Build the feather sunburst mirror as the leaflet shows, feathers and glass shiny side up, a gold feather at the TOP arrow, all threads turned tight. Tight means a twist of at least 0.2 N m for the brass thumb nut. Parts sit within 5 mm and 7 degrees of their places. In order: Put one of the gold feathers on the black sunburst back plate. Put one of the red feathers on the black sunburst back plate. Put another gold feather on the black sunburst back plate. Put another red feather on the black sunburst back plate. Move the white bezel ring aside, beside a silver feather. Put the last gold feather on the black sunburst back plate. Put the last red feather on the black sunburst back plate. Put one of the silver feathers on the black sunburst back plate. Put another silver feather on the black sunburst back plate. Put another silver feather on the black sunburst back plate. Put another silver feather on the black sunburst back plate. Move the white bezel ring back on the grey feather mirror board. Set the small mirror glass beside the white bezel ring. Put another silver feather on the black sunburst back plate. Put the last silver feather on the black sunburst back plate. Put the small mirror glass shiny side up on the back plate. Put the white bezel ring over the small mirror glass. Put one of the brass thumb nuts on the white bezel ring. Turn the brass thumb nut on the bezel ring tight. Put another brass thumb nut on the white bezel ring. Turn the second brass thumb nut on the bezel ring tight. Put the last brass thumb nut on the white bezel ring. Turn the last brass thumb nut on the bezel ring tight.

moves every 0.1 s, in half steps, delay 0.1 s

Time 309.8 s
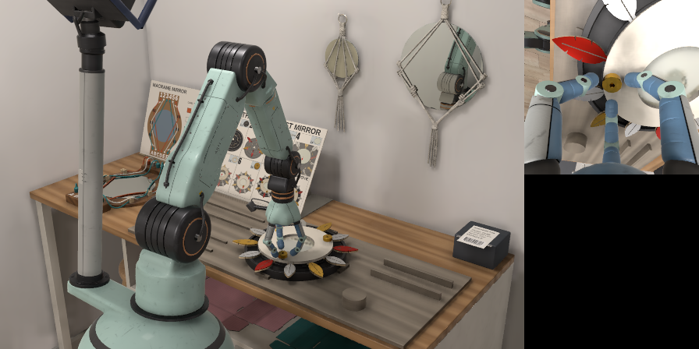C523 R509723646500600500576500565039t500473647i524514647m476514647e483588601

R500470500
R500488500
hold
hold
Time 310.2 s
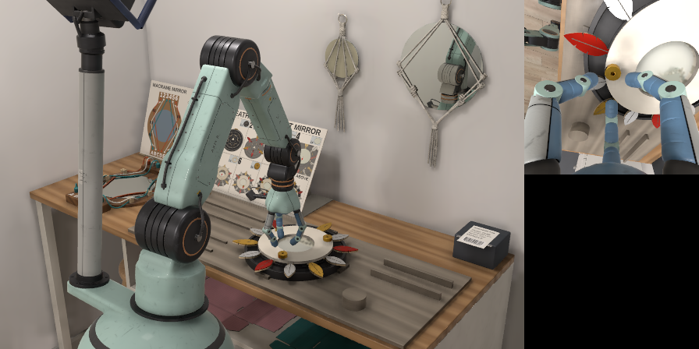C523 R509717646500600500576500565039t500472647i524514647m476514647e482586599

hold
B500501500
B500503500
B500507500
B500510500
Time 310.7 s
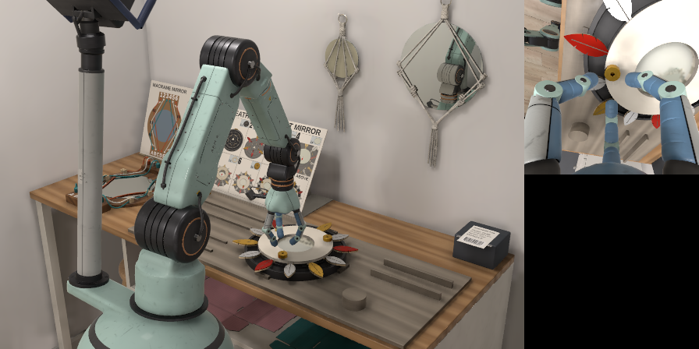C523 R509717646500600500576501565039t500472647i524514647m476514647e481586600

B500513500
B500517500
B500519500
B500522500
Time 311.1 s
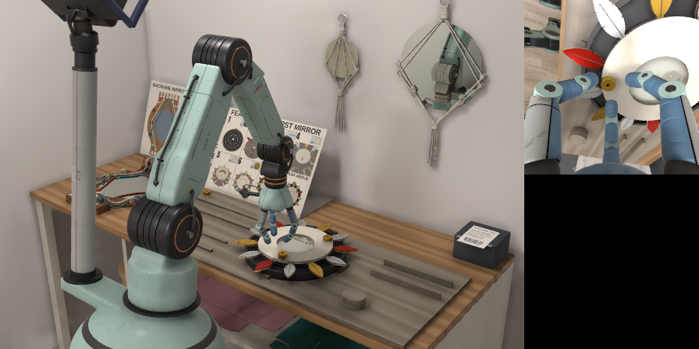C523 R503717651500600500576500565039t500472647i524514647m476514647e475586604

B499524500
B499527500
B500529500
B500531499
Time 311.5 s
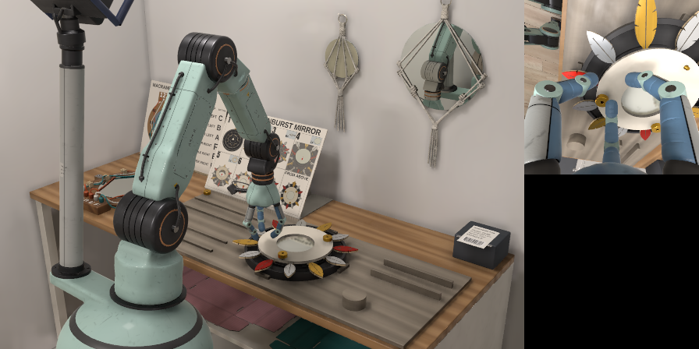C523 R494717658500600500576500565039t500472647i524514647m476514647e466586611

B500533499
B500535500
B500536500
B499537500
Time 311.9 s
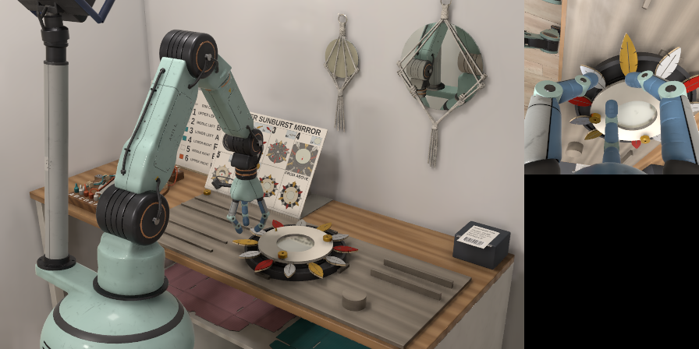C523 R482717667500600500576500565039t500472647i524514647m476514647e454586621

B499538500
B500538500
B500538500
B500538500
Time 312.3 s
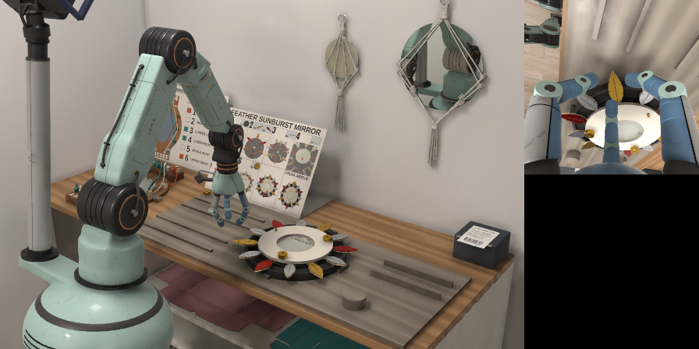C523 R469717678500600500576500565039t500472647i524514647m476514647e441586631

B500539500
B499538499
B499537499
B500537500
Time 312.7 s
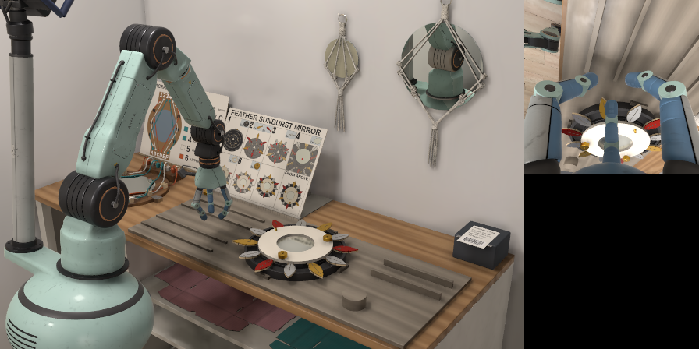C523 R455717688500600500576500565039t500472647i524514647m476514647e428586641

B500535500
B500533500
B500531500
B499530500
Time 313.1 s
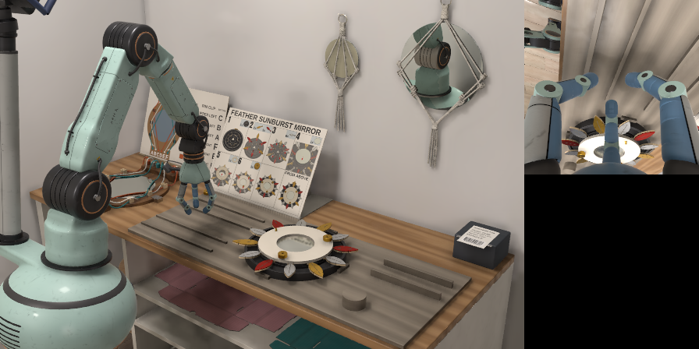C523 R444717698500600500576500565039t500472647i524514647m476514647e416586651

B499528500
B500525500
B500523500
B500520500
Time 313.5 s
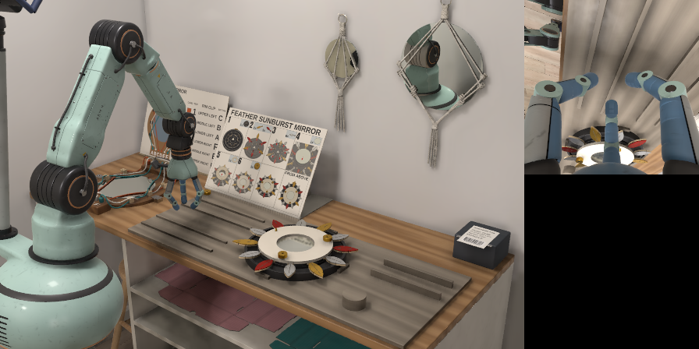C523 R435717705500600500576500565039t500472647i524514647m476514647e407586658

B500517500
B500514500
B500511500
B500508500
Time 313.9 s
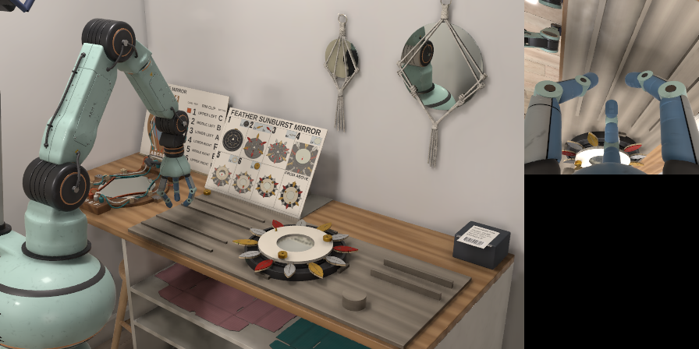C523 R430717709500600500576500565039t500472647i524514647m476514647e402586662

B500505500
hold
hold
R502500502500498500500
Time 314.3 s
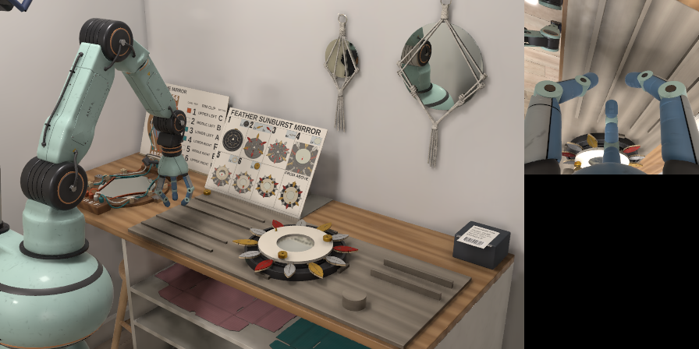C523 R429717709500600500576500565039t500472647i524514647m476514647e401586663

R505500520500484500500
R510502541500468500500
R517504564500450500500
R522504584500436500500
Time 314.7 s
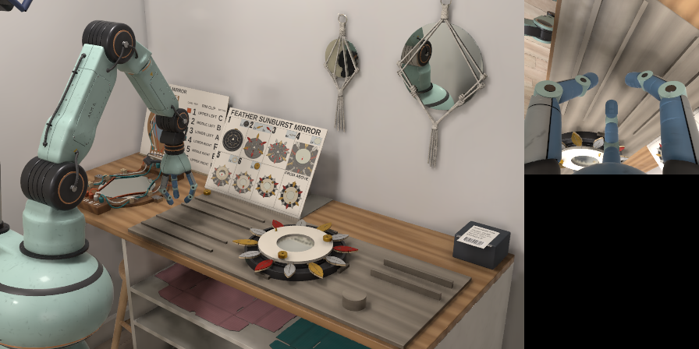C523 R431717718500600500559500581039t500472647i524514647m476514647e403590667

R526504595500426500500
R529504601500420500500
R529506603502418500500
R527506603502420500500
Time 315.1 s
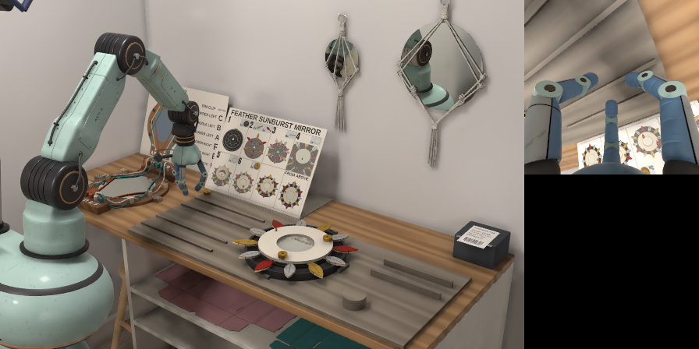C523 R437718740500600499503501600039t500472647i524514647m476514647e406601679

R527506603502420500500
R527506601502418500500
R525506589502418500500
R522510580502422500500
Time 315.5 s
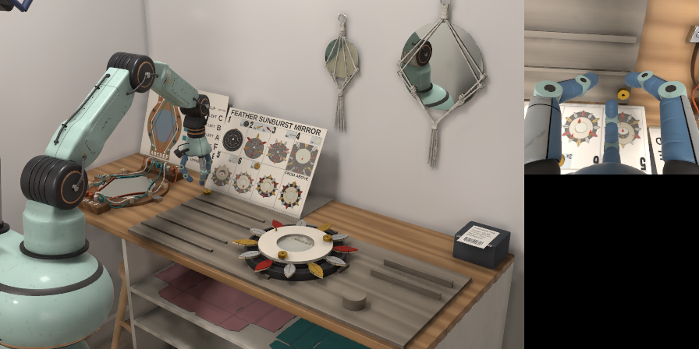C523 R442720761500600499445500583039t500472647i524514647m476514647e410617691

R518524568502442500500
R516538556502466500500
R511544533502484500500
R504542514
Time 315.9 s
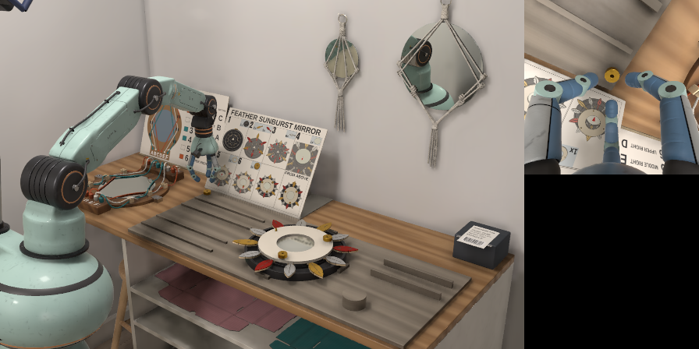C523 R446727773499600500422500562039t500472647i524514647m476514647e412635698

R501524504
R500508500
hold
hold
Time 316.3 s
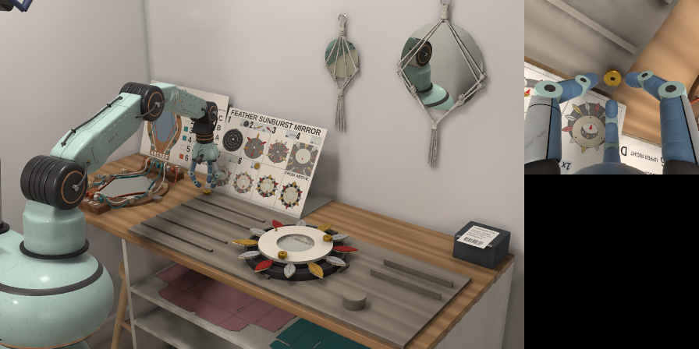C523 R446730773500600500422499562039t500472647i524514647m476514647e412637699

R500508500500502498500
R498518500
R498526500
R498528500
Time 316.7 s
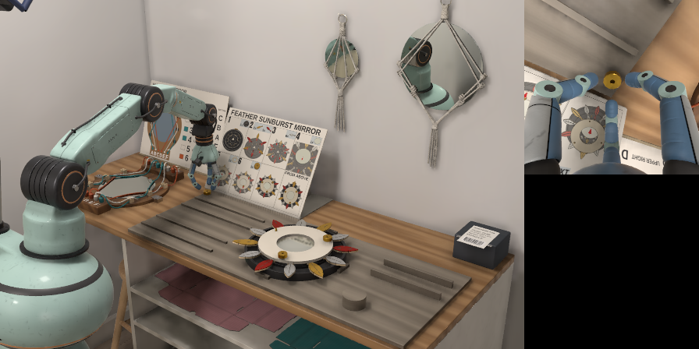C523 R445733773500600500422500563039t500472647i524514647m476514647e412638700

R500524500
R500518500
R500510500
hold
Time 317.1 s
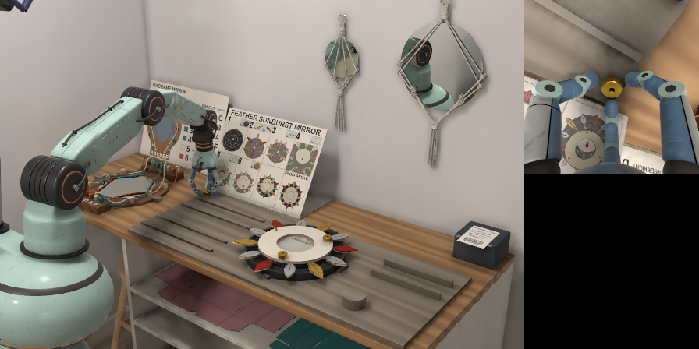C523 R445738773500600500422500563039t500472647i524514647m476514647e412641700

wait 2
Rt500505500i495497500m504498500
hold
Rt500505500m504498500
Rt500505500i495497500m504498500
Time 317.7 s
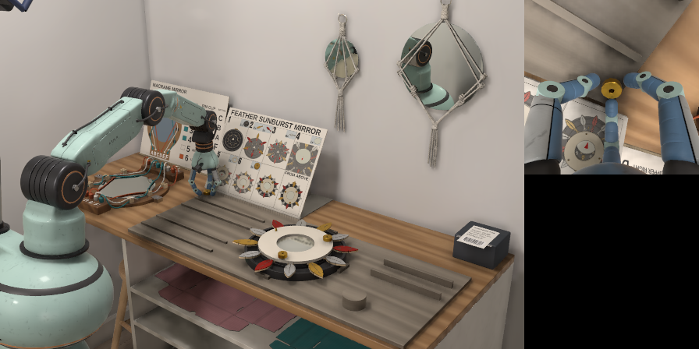C523 R445738773500600500422500563032t500477647i520512647m479512647e412641700

Rt500505500i495497500m504498500
Rt500505500i495497500m504498500
Rt500505500i495497500m504497500
Rt500502499i498499499m501499499
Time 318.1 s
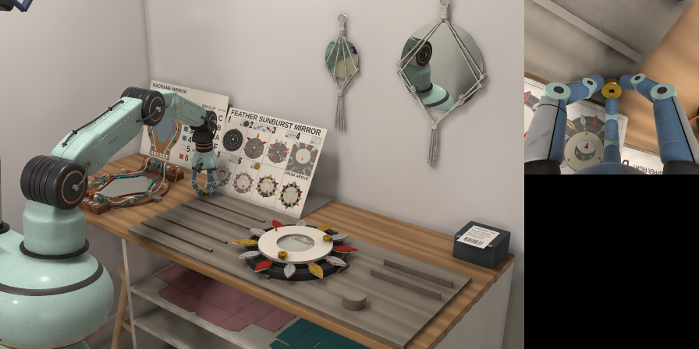C523 R445738773500600500422500563023t500481647i517510648m482510647e412641700

Rt500505497i493496496m506497497
Rt500508495i489493493m510494494
Rt500511495i486492492m513493493
Rt500507497i491495495m509495496
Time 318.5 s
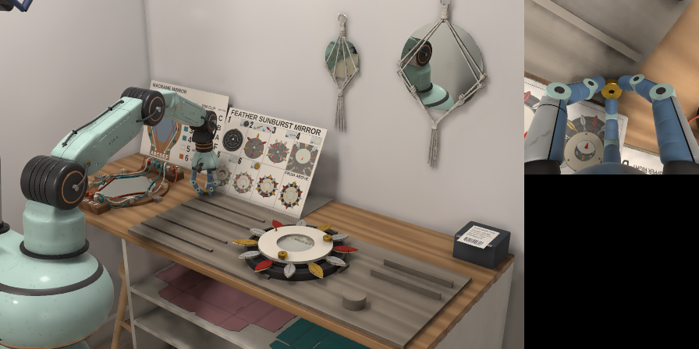C523 R445738773500600500422500563020t500482646i515509646m483510646e412641700

Ri491495496
hold
hold
R500476500
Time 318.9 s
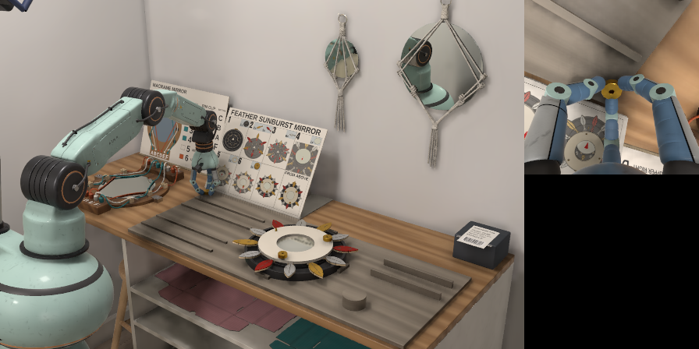C523 R445738773500600500422500563021t500482646i515509647m483510646e412641700

R502448498
R512424482
R527418460498498500500
R545440431498484500500
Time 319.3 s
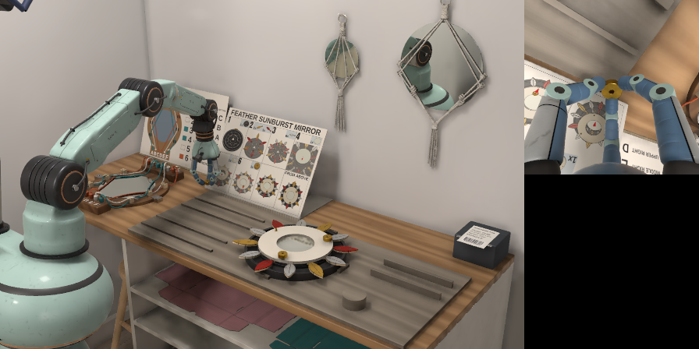C523 R448723769501600500422500563021t500482646i515509647m483510646e412629696

R561474406498470500500t500508497i489494495m511494495
R568490397500466500500t500506498i491495496m509495496
R570494395500470502500t500507497i490495495m510494495
R570496395498472502500t500508496i488494494m511493494
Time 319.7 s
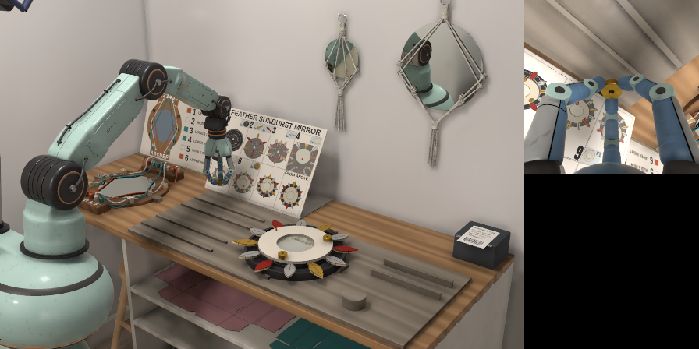C523 R463719748500600501410500543021t500482646i515509647m483510646e419615684

R572496395498472500500t500510496i487493494m512493494
R570496395498472500500
R568496395498472500500t500509496
R570496395498472498500
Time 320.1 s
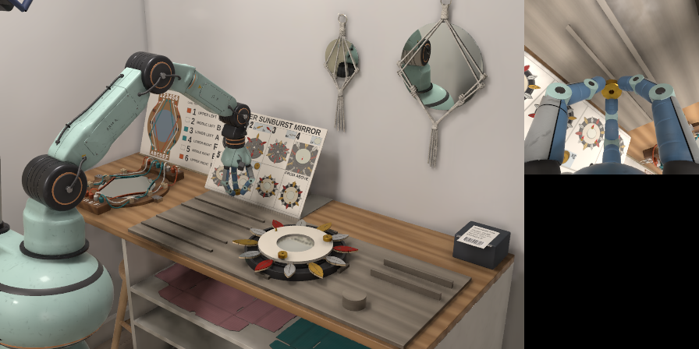C523 R478718724500600500403500523020t500483646i515509647m483510646e426609673

R570496395498474500500
R570494397498474500500
R568496399500472500500
R565496404500474500500t500508497i489494494m511494495
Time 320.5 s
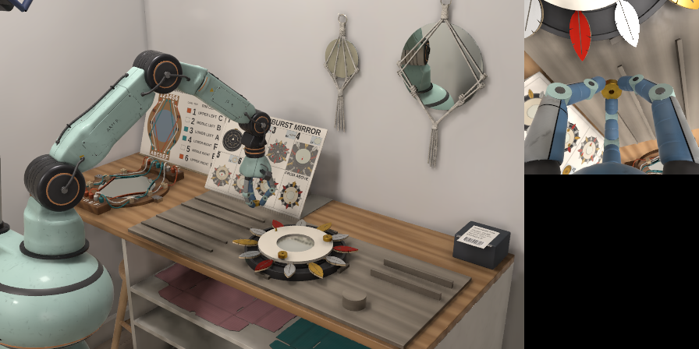C523 R494717701500600500400500502020t500483646i515509647m483510646e432607662

R558498411498478500500t500509496i488493493m513493494
R545498431498482498500t500508497i489494495m511494495
R530498455500488498500t500506497i491496496m509495496
R515498478500494500500
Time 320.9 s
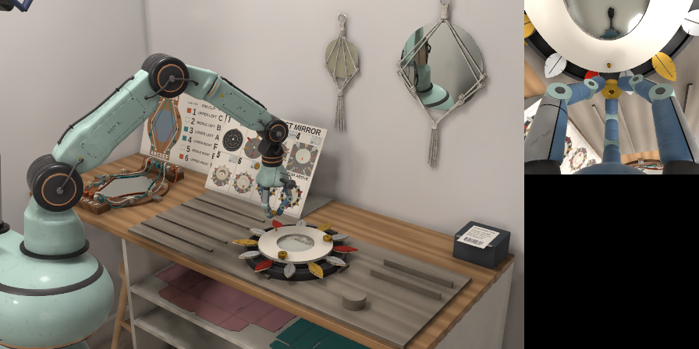C523 R504717686500600500401500488020t500482646i515509647m483510646e437608655

R505500493498498500500
hold
hold
hold
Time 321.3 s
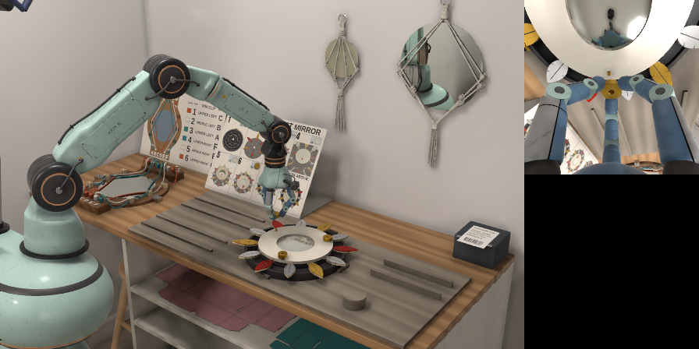C523 R505717685500600499401500487021t500482646i515509647m483510646e438608655

hold
R501512504
R503526506502500500500
R503536504
R502536502
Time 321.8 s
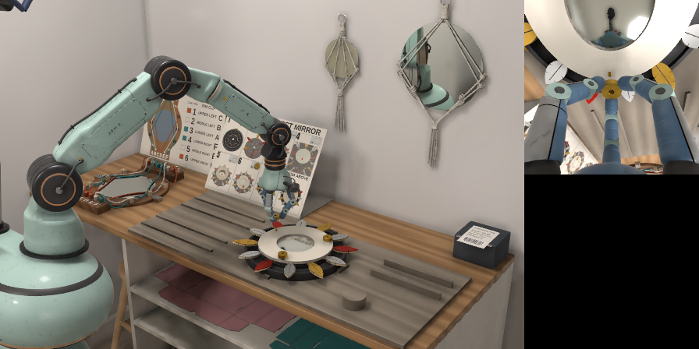C523 R505721686500600500401500487021t500482646i515509647m483510646e439611656

R500526502
R500516502
R500510500
R500508500
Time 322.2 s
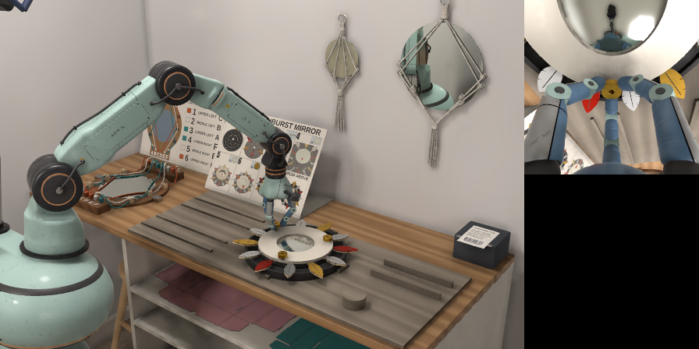C523 R505726686500600500401500487021t500482646i515509647m483510646e441613657

R500506500
hold
hold
Rt500507497i490495495m510496496
